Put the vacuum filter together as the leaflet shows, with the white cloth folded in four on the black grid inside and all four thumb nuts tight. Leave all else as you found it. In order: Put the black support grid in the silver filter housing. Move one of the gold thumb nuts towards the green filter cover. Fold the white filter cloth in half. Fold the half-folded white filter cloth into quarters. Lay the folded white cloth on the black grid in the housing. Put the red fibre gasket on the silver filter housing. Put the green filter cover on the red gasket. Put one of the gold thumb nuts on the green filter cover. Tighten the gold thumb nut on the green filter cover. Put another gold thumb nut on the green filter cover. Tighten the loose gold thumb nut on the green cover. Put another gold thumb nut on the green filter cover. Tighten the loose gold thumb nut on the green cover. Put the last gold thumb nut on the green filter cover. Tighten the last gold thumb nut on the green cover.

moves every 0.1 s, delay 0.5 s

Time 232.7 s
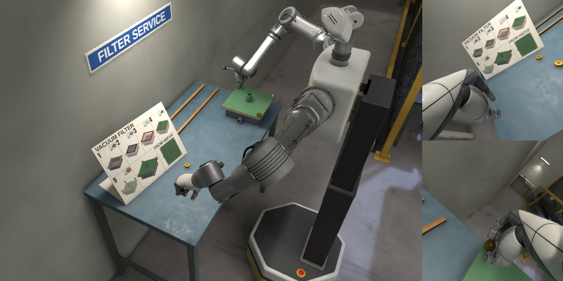C543 R548791687500600500533500594031t515527634i526574636m506575635r490543568e608685675 L483773460501600500588500453009t516467634i516431635m507453580r489456571e543661399

R476486453500474500500
R472489445500470500500
R470491442500469500500e478497491
R470493442499469500500e476499489
R470494442499468500500e475498488
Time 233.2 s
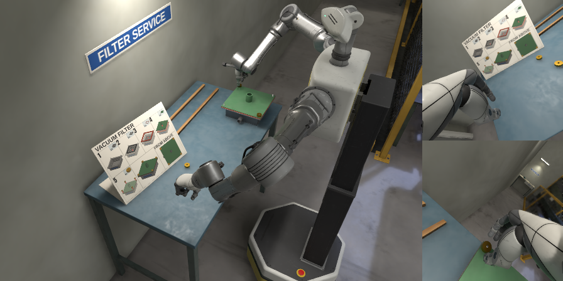C543 R547785685500600500531500595038t514523635i526578636m506578636r490544571e610682675 L483773460501600500588500453009t516467634i516431635m507453580r489456571e543661399

R471497442499466500500e476503487
R471499442499465501500e475503485
R471502442499465501500e475504485
R471502442499464501500e475505483
R470502442499464500500e475505483
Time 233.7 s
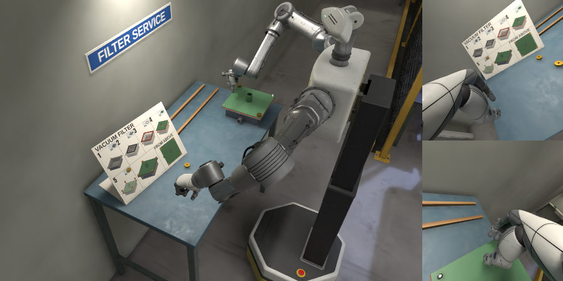C543 R531779655501600500475500597039t514523634i526578636m506578636r490544571e598679670 L483773460501600500588500453009t516467634i516431635m507453580r489456571e543661399

R470503442499464500500e474505482
R471504442499464501500e474505479
R472505445499467501500e473507478
R473508448499471501500e476509476
R475511452498475501500e474513474
